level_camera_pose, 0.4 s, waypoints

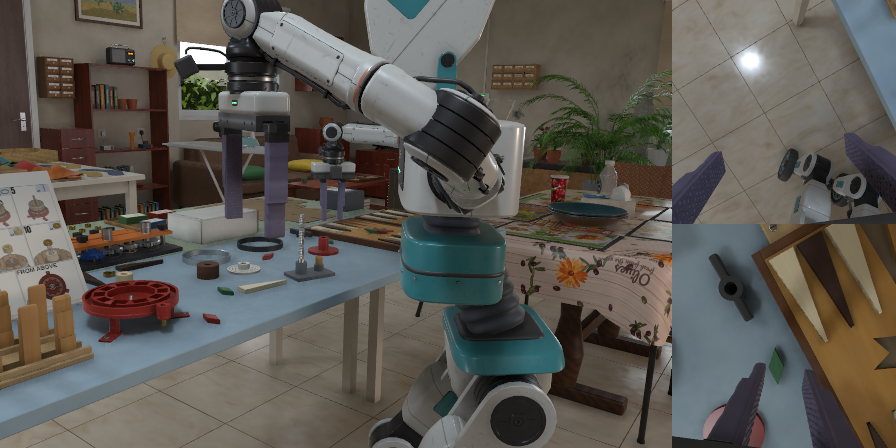R -4 345 1833, 0 100 1, 96 0 26, 40. L -108 155 796, 0 100 0, -51 0 86, 128. Base. Camera 427, 1 20 98, 100 -3 0
R499586708500600501596500526040 L473539449500600500449500586128 B500500500

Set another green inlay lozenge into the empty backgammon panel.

R498596703500600500600500508040
